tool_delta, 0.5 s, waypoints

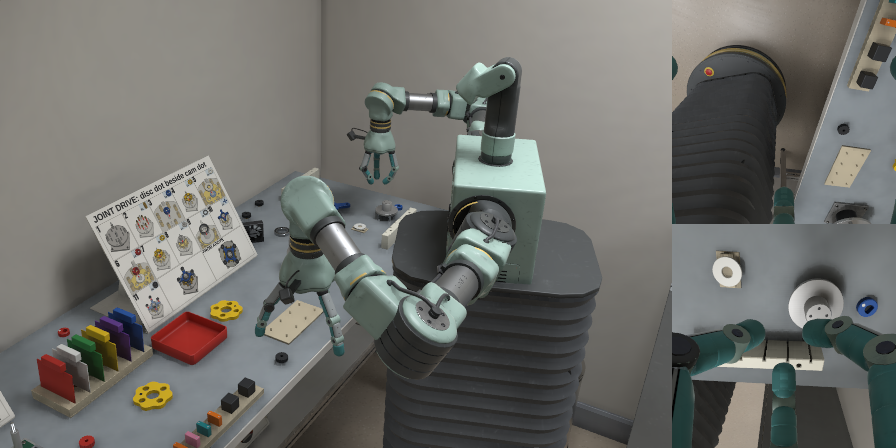R 134 861 1916, 0 100 -1, 84 1 55, 30, tips 0 -23 146, 20 12 147, -20 12 146. L -39 735 1015, -1 100 0, -98 0 -17, 142, tips 0 82 147, 71 -41 147, -71 -41 147. Base. Camera 1004, 1 47 88, 100 -1 0

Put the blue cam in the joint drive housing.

R533606543499500534505t500498500i502501500m498501500 L500500500500500500500 B500500500
